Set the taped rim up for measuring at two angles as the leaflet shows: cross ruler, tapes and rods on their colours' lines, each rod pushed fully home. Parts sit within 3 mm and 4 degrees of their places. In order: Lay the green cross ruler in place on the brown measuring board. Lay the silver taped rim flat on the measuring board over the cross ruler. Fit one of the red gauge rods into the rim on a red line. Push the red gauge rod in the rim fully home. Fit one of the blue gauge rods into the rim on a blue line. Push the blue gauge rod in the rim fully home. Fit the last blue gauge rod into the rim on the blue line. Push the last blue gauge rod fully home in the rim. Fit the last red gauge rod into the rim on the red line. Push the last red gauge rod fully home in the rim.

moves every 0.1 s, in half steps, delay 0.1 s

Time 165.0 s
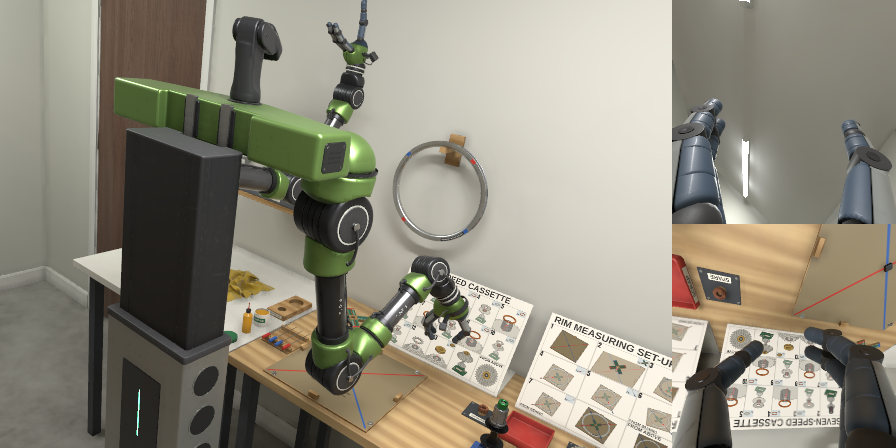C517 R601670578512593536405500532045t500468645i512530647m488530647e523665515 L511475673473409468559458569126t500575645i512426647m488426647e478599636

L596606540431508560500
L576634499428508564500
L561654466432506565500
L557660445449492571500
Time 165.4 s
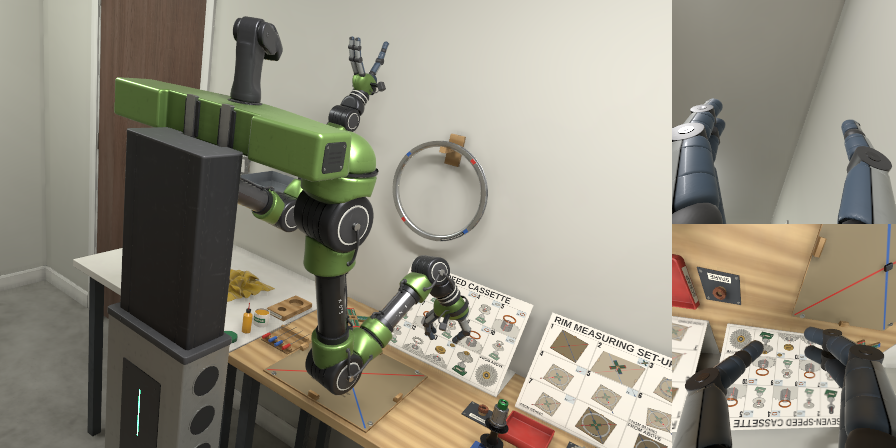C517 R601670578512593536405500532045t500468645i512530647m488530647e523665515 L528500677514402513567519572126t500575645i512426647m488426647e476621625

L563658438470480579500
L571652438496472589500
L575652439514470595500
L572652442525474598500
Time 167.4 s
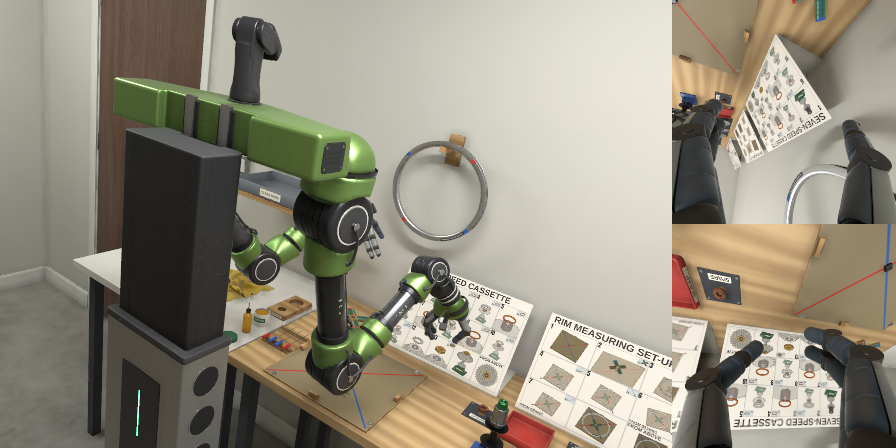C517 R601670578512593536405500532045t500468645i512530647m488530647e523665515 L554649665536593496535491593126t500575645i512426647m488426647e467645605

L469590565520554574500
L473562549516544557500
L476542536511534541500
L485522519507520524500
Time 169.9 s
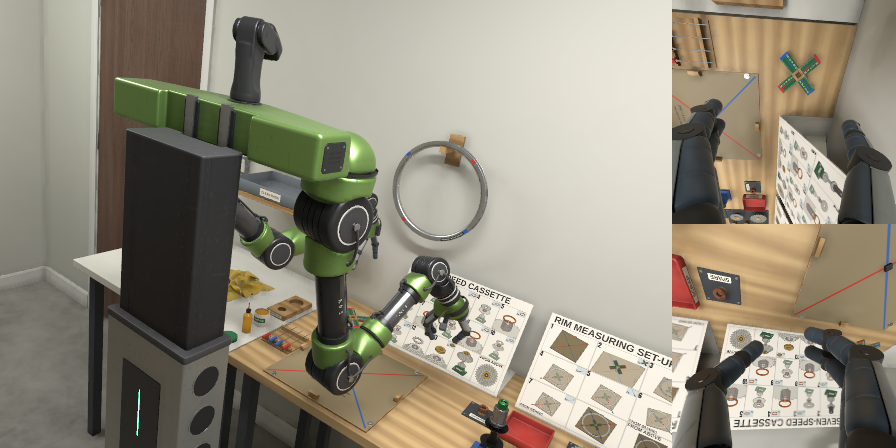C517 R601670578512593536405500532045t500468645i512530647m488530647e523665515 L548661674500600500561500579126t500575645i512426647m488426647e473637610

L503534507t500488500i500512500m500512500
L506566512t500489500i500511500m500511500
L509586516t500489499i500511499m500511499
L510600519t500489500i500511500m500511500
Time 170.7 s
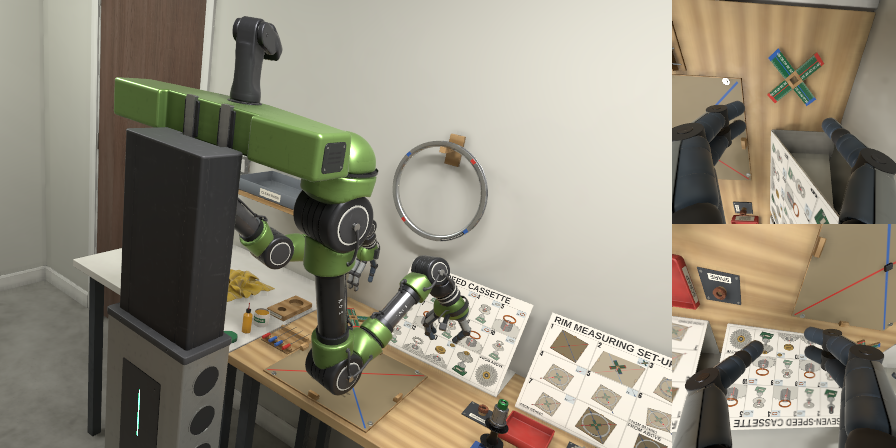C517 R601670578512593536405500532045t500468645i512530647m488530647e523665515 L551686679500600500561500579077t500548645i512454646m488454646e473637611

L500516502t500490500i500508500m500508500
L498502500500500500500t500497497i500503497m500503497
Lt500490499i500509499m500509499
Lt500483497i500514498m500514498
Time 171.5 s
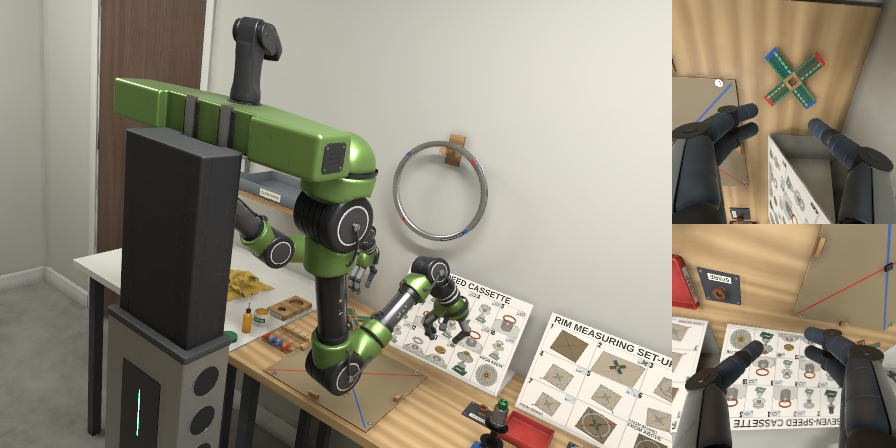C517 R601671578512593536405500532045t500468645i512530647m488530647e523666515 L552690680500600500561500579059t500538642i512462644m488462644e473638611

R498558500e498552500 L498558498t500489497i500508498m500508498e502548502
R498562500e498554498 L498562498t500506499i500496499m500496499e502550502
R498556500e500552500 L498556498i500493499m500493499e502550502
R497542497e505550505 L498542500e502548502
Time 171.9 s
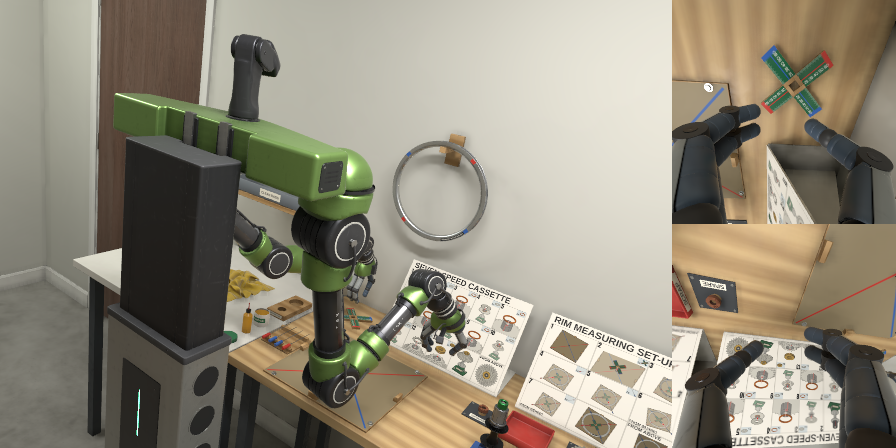C517 R601683578512593536405500532045t500468645i512530647m488530647e522675515 L552702679499600500561501579060t500539641i512462642m488462642e473647611

R497522497e507536506 Le503534503
hold
hold
hold
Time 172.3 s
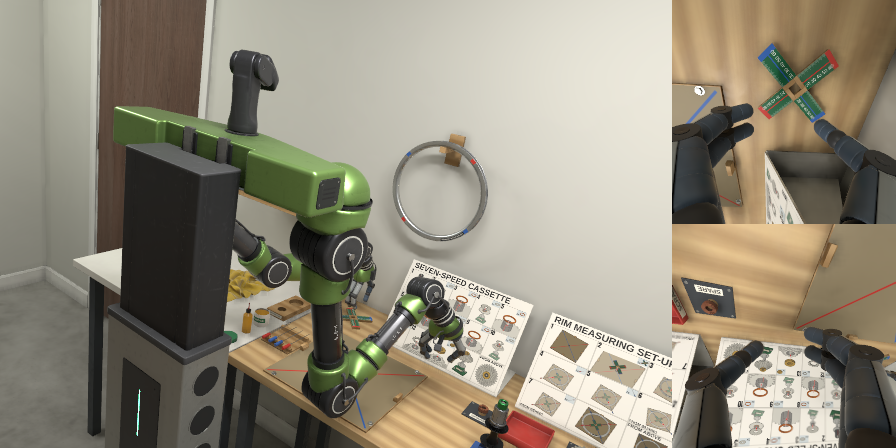C517 R601685578512593536405500532045t500468645i512530647m488530647e523680515 L552703680500600500561500579065t500542641i512460642m488460642e473652611

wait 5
R498498500
hold
L498500500
L495508503
L492520507
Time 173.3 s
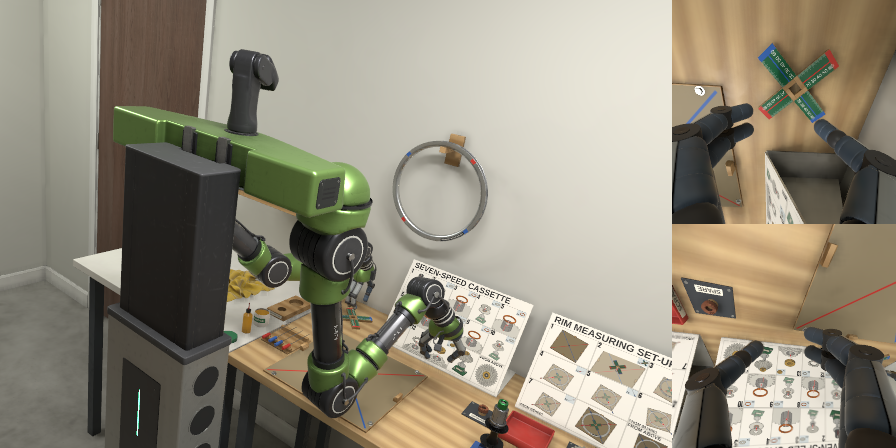C517 R601685578512593536405500532045t500468645i512530647m488530647e523680515 L552704680500600500561500579065t500542641i512460642m488460642e473651611

L489536512
L488548518
L485556519500500498500
L485558519
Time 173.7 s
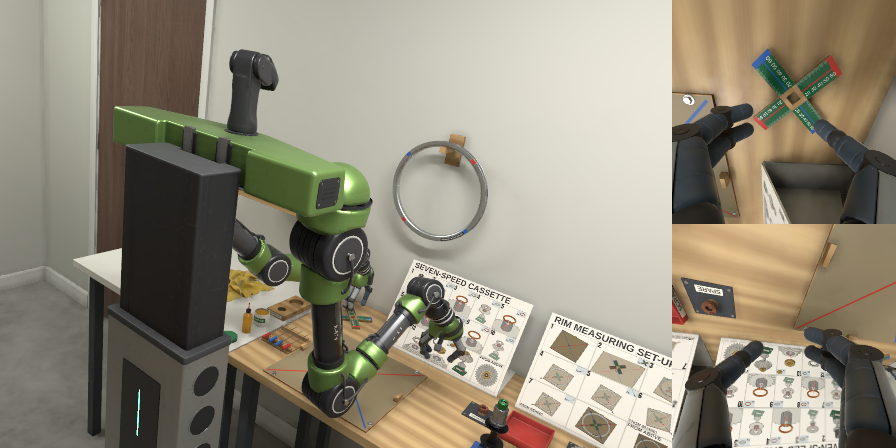C517 R601685578512593536405500532045t500468645i512530647m488530647e523680515 L550713683500600500561500579065t500542641i512460642m488460642e473651613

L489554514
L492546508
L495534503
L498524500
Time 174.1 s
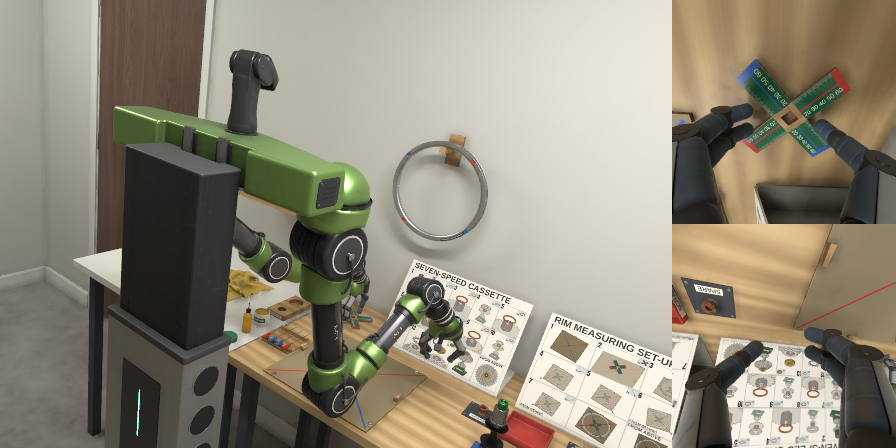C517 R601685578512593536405500532045t500468645i512530647m488530647e523680515 L549720685500600500561500579065t500542641i512460642m488460642e473649615

L498514500
L498506498t500497496i500503496m500503496
L497506497t500495493i500506493m500505493
Lm500505493
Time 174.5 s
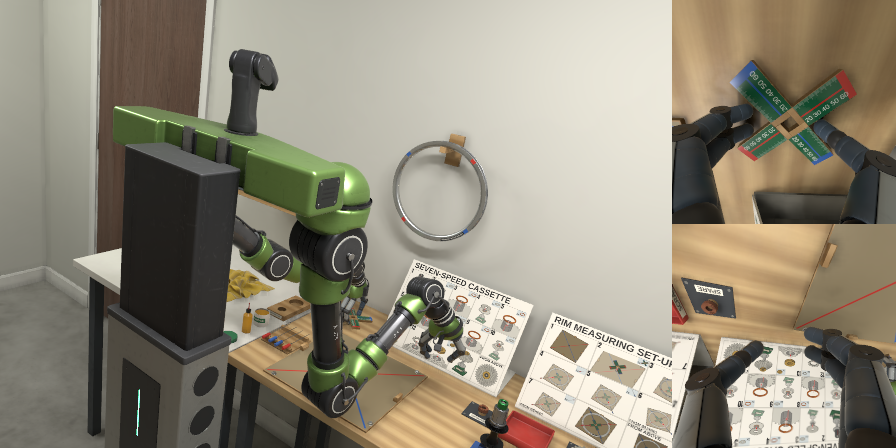C517 R601685578512593536405500532045t500468645i512530647m488530647e523680515 L549723685500600500561500579057t500538636i512464637m488463637e474648615

L498502500t500495493i500505493m500505493
Lt500498500i500501500m500501500
Lt500491500i500505501m500505501
L498500498t500494501i500503502m500503502
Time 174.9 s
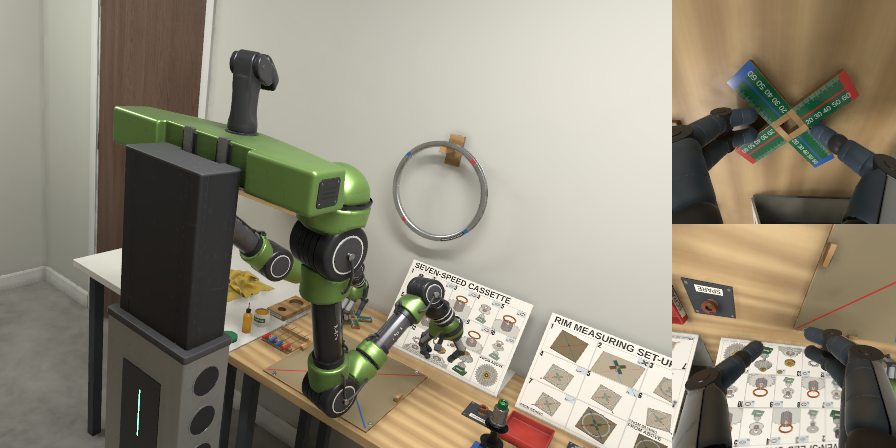C517 R601685578512593536405500532045t500468645i512530647m488530647e523680515 L549723685500600500561500579052t500534634i512466635m488466635e474648615

Lt500496499i500503499m500503499
Li500503498m500503498
hold
L497502497t500498499m500503499
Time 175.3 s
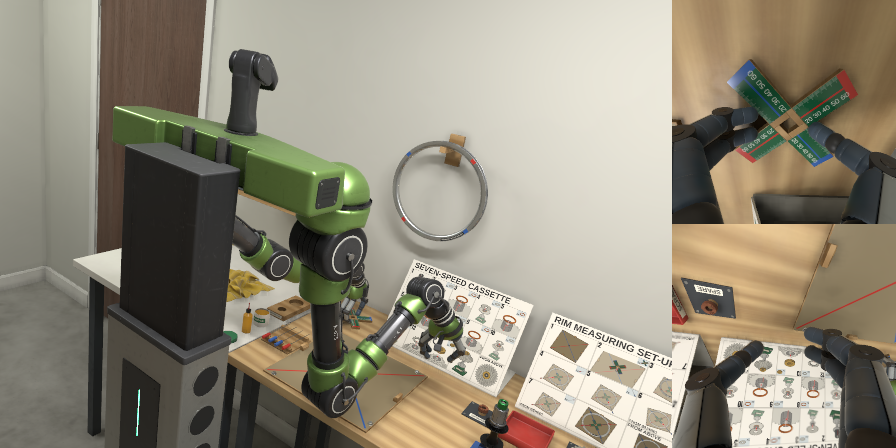C517 R601685578512593536405500532045t500468645i512530647m488530647e523680515 L549723685500600500561500579051t500534633i512466634m488465634e474648615

hold
hold
L497494497
L497486497
L497470497
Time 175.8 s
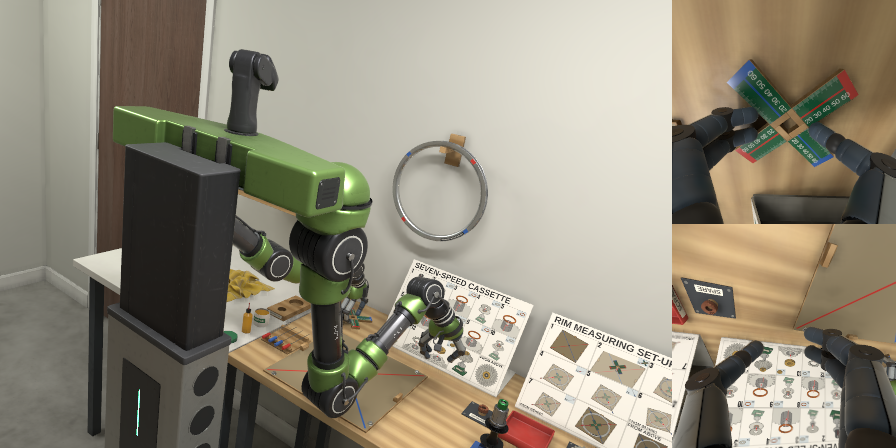C517 R601685578512593536405500532045t500468645i512530647m488530647e523680515 L549722685500600500561500579050t500534633i512467634m488466634e474649615

L497454495t500497499i500502499m500503499
L498440483i500502499
L497436467t500496498m500503499
L497442438t500495498i500503499
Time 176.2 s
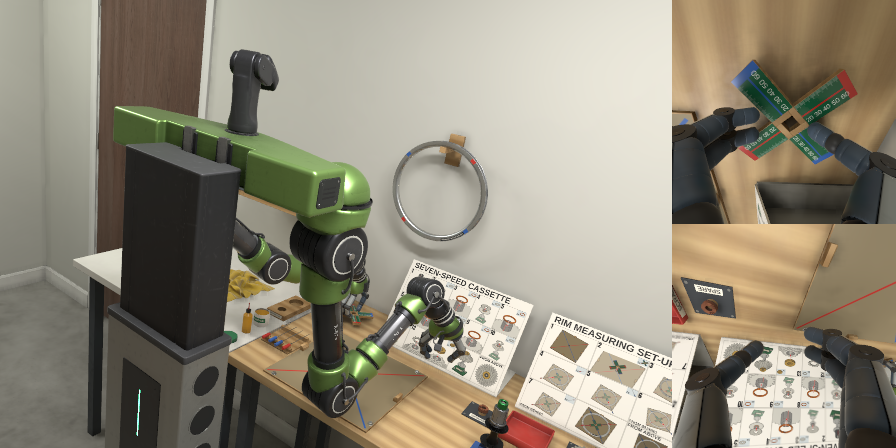C517 R601685578512593536405500532045t500468645i512530647m488530647e523680515 L549715683500600500561500579048t500533633i512468634m488467634e472652612

L495454413i500504499m500504499
L495466394t500494498
L494476390i500505498m500506498
L495484405t500493497i500506498
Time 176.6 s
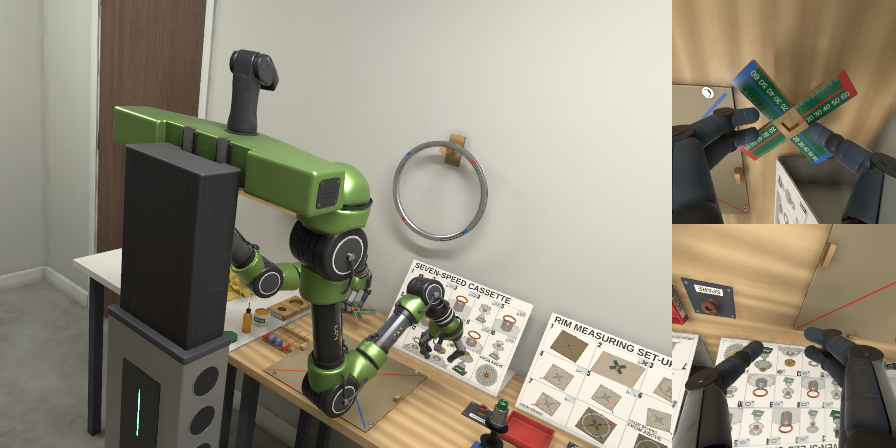C517 R601685578512593536405500532045t500468645i512530647m488530647e523680515 L548707667501600500561499579048t500533632i512468633m488467634e467662602

L496490427t500492497
L497494458
Lt500490497i500507498m500507498
hold
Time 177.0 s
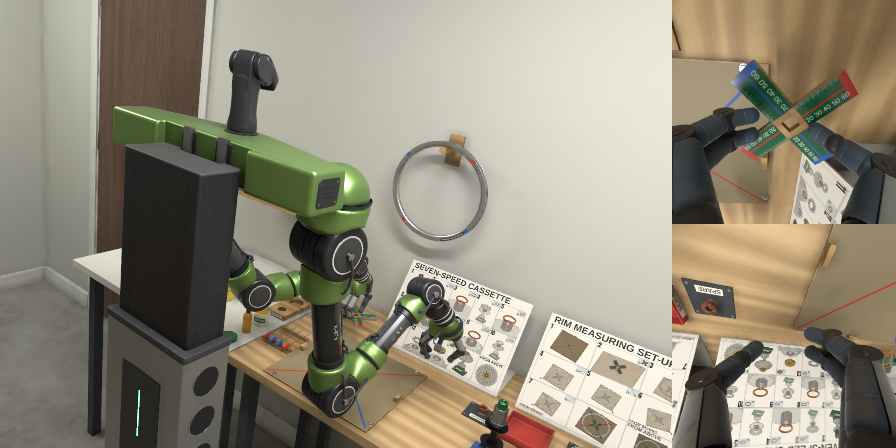C517 R601685578512593536405500532045t500468645i512530647m488530647e523680515 L548706657500600500561500579048t500533632i512468633m488467634e465665597

Lt500489496i500508497m500508497
hold
Lt500488495i500509497m500510497
R498492500e502492500 L498492498e503490503
R498482500e502482502 L498480498t500487495i500510497e502480502
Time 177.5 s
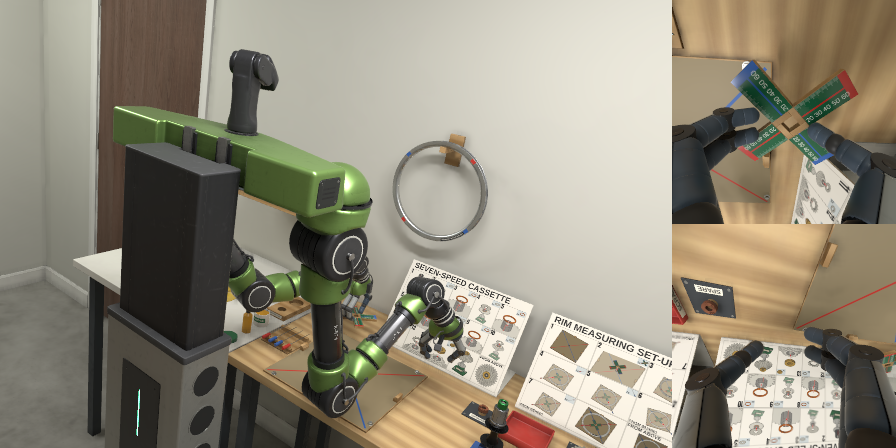C517 R601684578512593536405500532045t500468645i512530647m488530647e523680515 L548705657500600500561500579048t500533632i512468633m488467633e465665597

R498466500e502466502 L498466500e502464502
R497452497e502454502 L498452500t500485494i500511496m500512496e502454502
R497440497e505448505 L496440499e503446503
R496436499e507446506 L496434499e503444503
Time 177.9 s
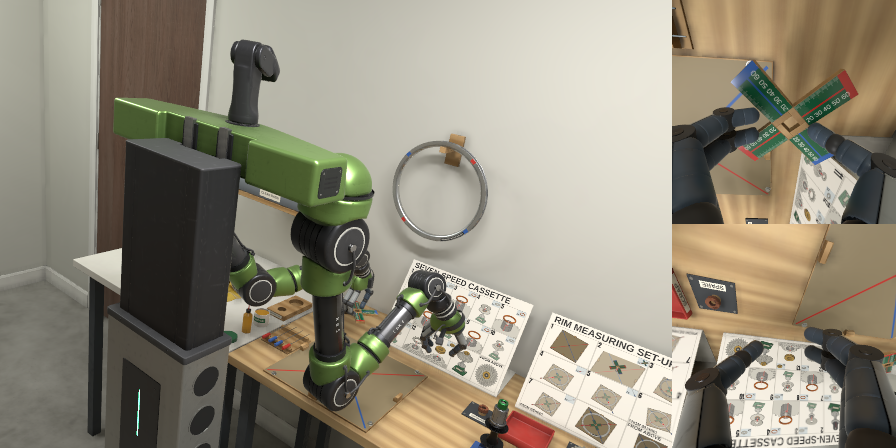C517 R601676578512593536405500532045t500468645i512530647m488530647e523673515 L548697657500600500561500579048t500533632i512468633m488467633e465658597

R498440500e505446505 L498438500e503444503
R498442500e505446505 L498442500e503444503
R498446500e502448502 L498448500e503446503
R498446500e502448502 L498448500e502446502
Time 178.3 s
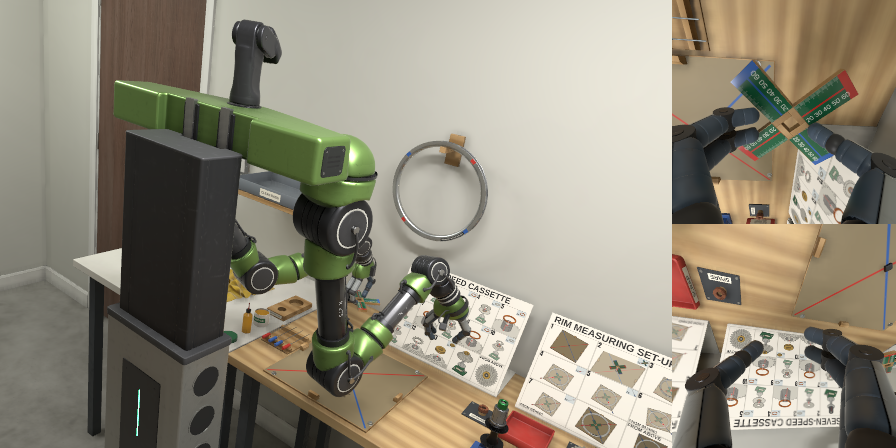C517 R601667578512593536405500532045t500468645i512530647m488530647e524664516 L548688657500600500561500579048t500533632i512468633m488467633e465649597

R496448499e502448502 L498446498e502446502
R496446499e502448502 L497446497e502446502
R497446497e502448502 L497446497e502446502
R498448498e502448500 L496448499e502446502
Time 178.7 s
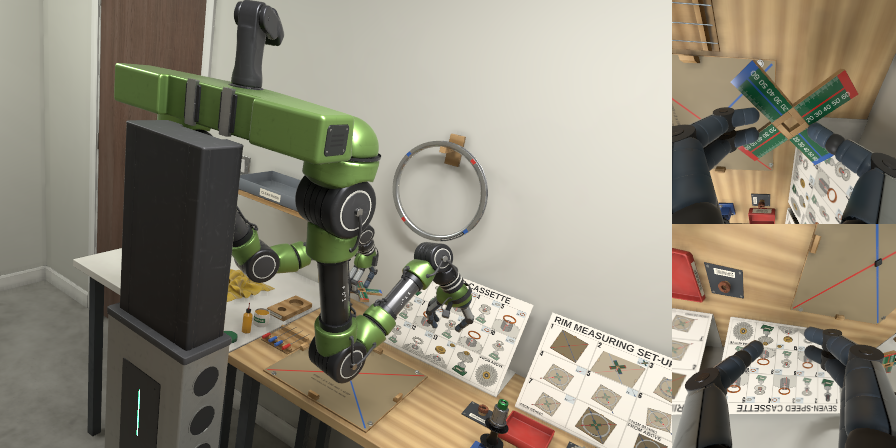C517 R601658578512593536405500532045t500468645i512530647m488530647e524655516 L548679657500600500561500579048t500533632i512468633m488467633e465640597

R498448500e502448502 L498446500e503446503
R498448500e502448502 L498448500e503446503
R498448500e502448502 L498448500e503446503
R498448500e502448500 L498450500e502446502
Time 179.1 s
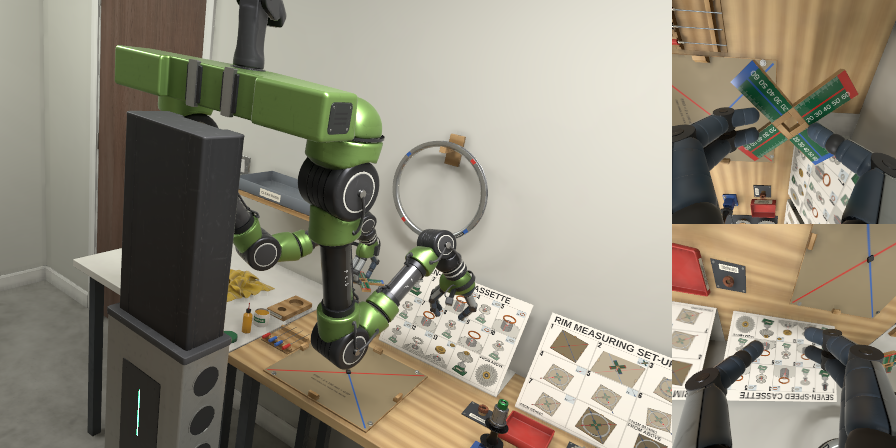C517 R601649578512593536405500532045t500468645i512530647m488530647e524646516 L548670657500600500561500579048t500533632i512468633m488467633e465631597

R496452499e498448500 L496452499e502446502
R496462499e497452497 L496460499e500450500
R497476497e497466497 L496474499e500464500
hold
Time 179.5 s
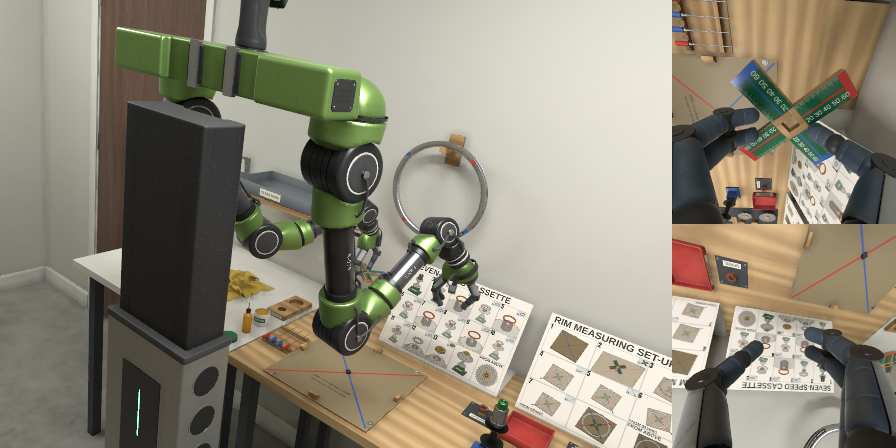C517 R601643578512593536405500532045t500468645i512530647m488530647e523638515 L548663657500600500561500579048t500533632i512468633m488467633e465623597

hold
hold
B500499500
R498496500 B500491500
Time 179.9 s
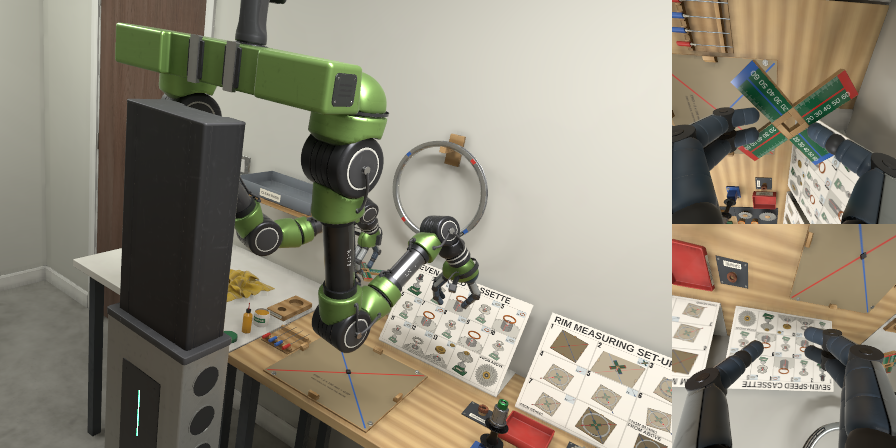C517 R601643578512593536405500532045t500468645i512530647m488530647e523637515 L548663657500600500561500579048t500533632i512468633m488467633e465622597

B500478500
B500464500
B500456500
B500456500
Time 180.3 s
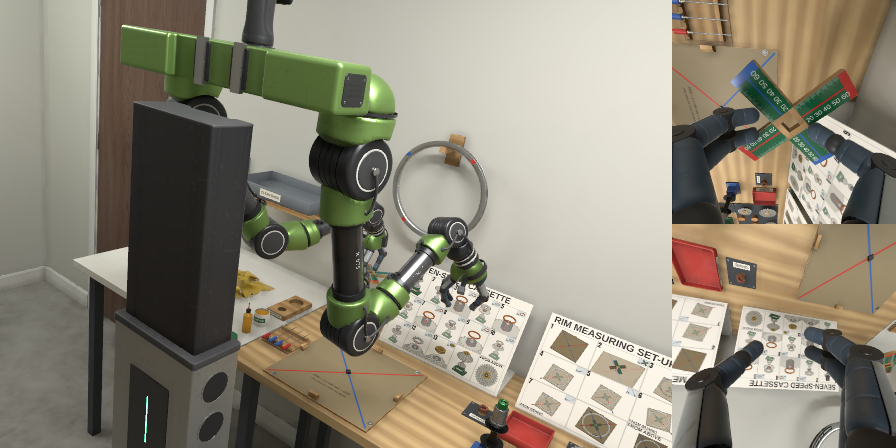C517 R610642571512593535405500532045t500468645i512530647m488530647e533637508 L557663650501600500561500579048t500533632i512468633m488467633e475622589

B501465500
B501480500
hold
hold
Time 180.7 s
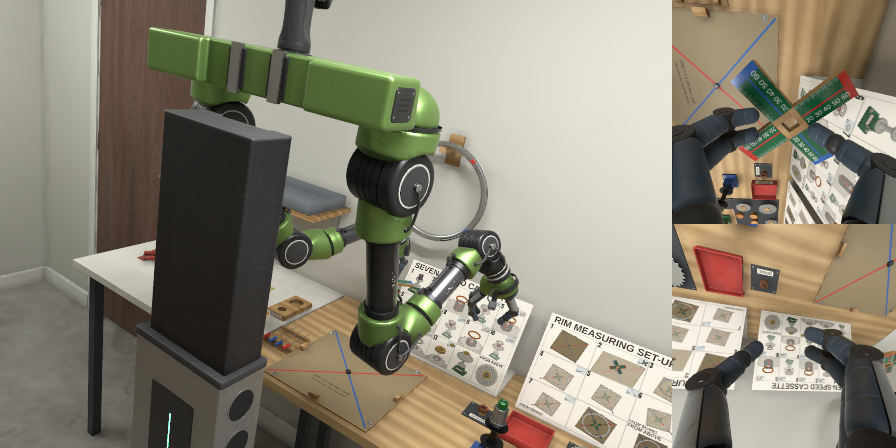C517 R621643563511593536405499532045t500468645i512530647m488530647e541637502 L568663643499600500562500579048t500533632i512468633m488467633e483623584

hold
hold
hold
hold
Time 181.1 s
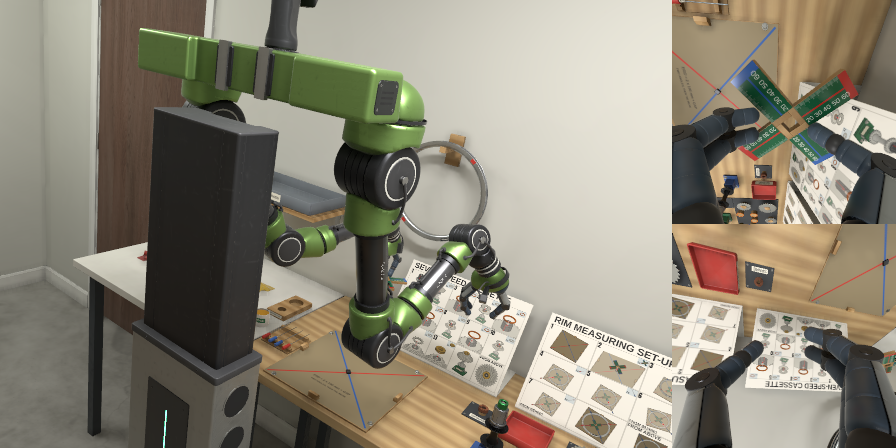C517 R618642566512593535405500531045t500468645i512530647m488530647e541637502 L564663645501600500561500579048t500533632i512468633m488467633e482622584

hold
hold
hold
L492500500500498500500
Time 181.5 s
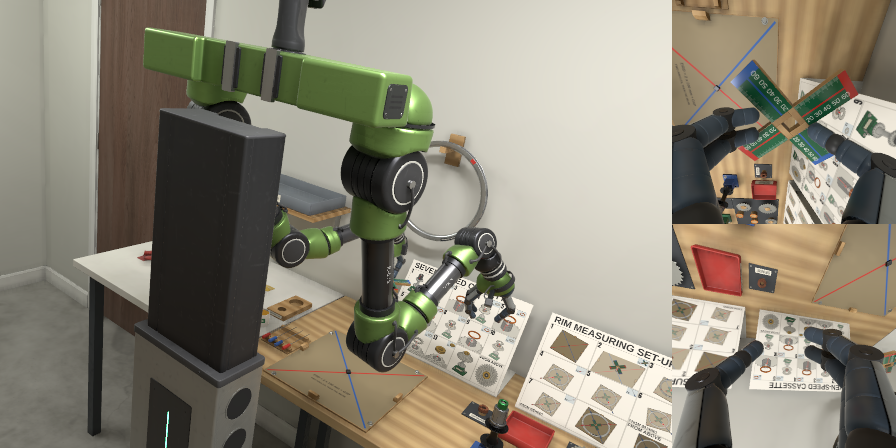C517 R619643565512593536405500532045t500468645i512530647m488530647e541637502 L566663644500600500561500579048t500533632i512468633m488467633e483622584

L490510488500488500500
L488524471500476500500t500486495
R501500496 L483544449500458500500
L474558431500444500500
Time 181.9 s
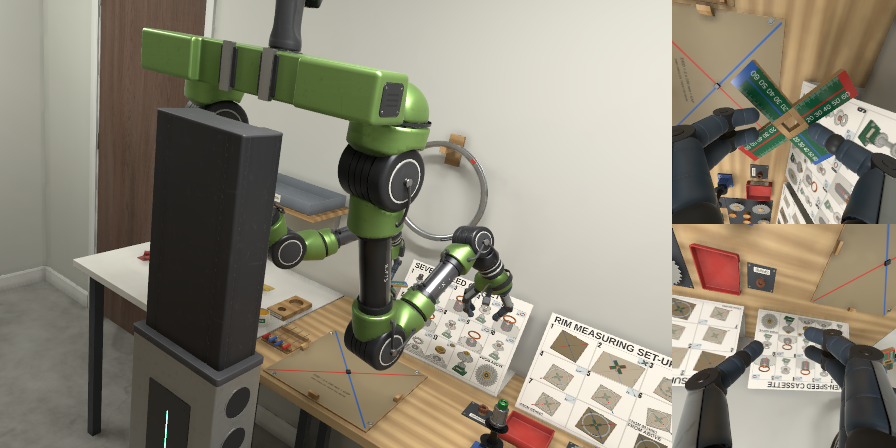C517 R619642565512593536405500531045t500468645i512530647m488530647e541637502 L564667640500600500551500586048t500533632i512468633m488467633e481624581

L467572419500430500500
L462580412500422500500
L461586407500416500500
L460588405500416500500
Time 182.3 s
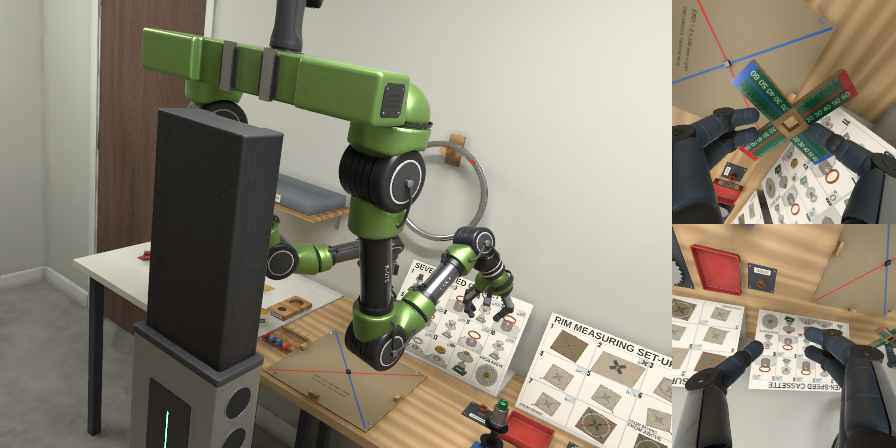C517 R619642565512593536405500532045t500468645i512530647m488530647e541637502 L557682624501600500503500600048t500533632i512468633m488467633e477629573

L461586407500416500500
L461588407500416500500
L461586407500416500500
L461586407500416502500
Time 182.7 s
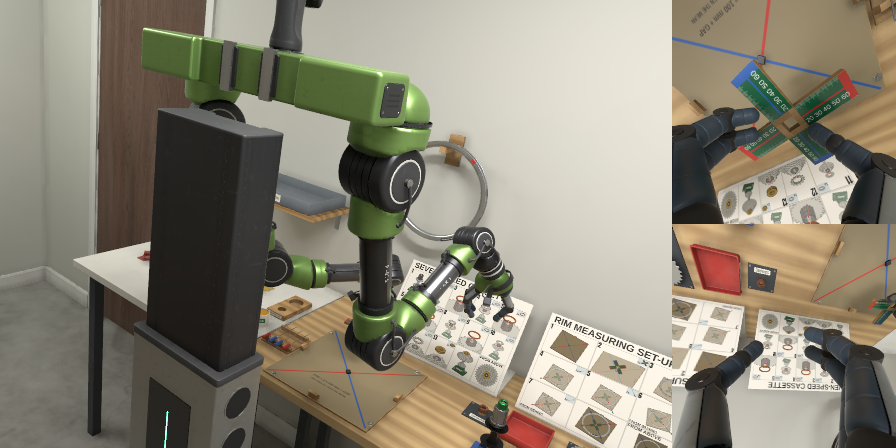C517 R619643565512593536405500532045t500468645i512530647m488530647e541637502 L551698608501600501454500589048t500533632i512468633m488467633e476630567

L464584412500422502500
L468580423498430500500
L474574441498444500500
L481562457498460500500
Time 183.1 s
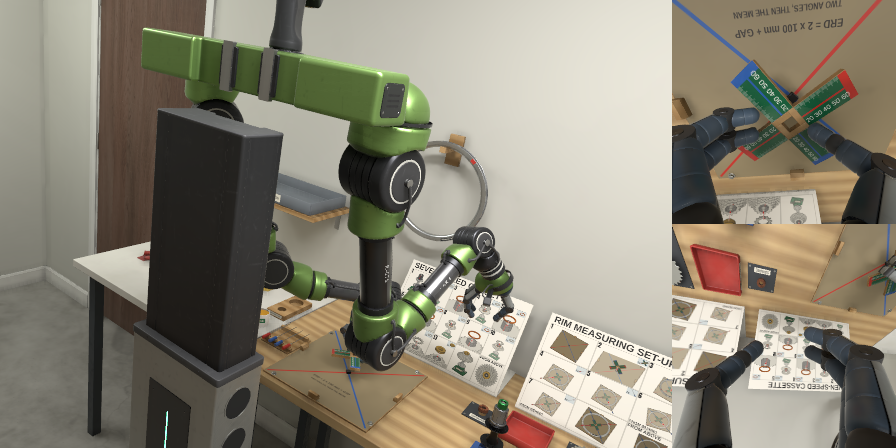C517 R619643565512593536405500532045t500468645i512530647m488530647e541637502 L546710596500600501425500567048t500533632i512468633m488467633e478629564

L489546477500478500500
L494532488
L497518497
L498506498498500500500
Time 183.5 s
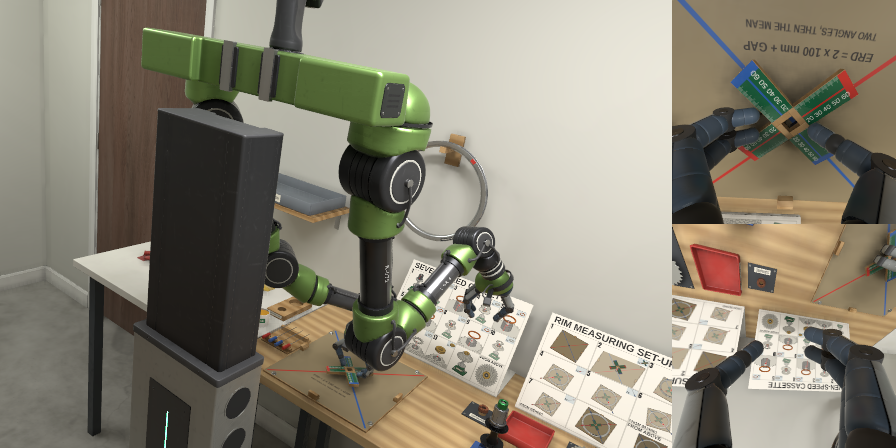C517 R619643565512593536405500531045t500468645i512530647m488530647e541637502 L545718593500600501419499559048t500533632i512468633m488467633e481628564

L498500500
hold
hold
hold
hold
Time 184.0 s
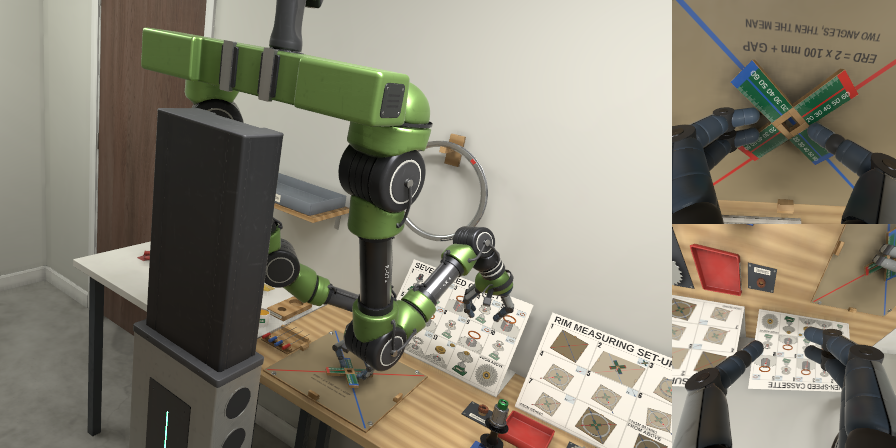C517 R619643565512593536405500531045t500468645i512530647m488530647e541637502 L545718593500600500419500559048t500533632i512468633m488467633e481628565

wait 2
L498498500
L500496498
L500496498502498498500
L500498498
L500502498
L500506498
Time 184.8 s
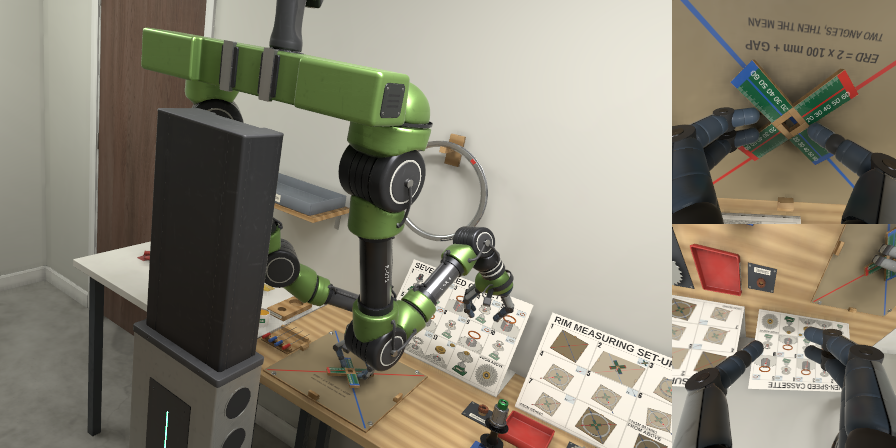C517 R619643565512593536405500531045t500468645i512530647m488530647e541637502 L545718593500600501419500558048t500533632i512468633m488467633e482628565

L498510500
L496512499
L496512499
L496516499
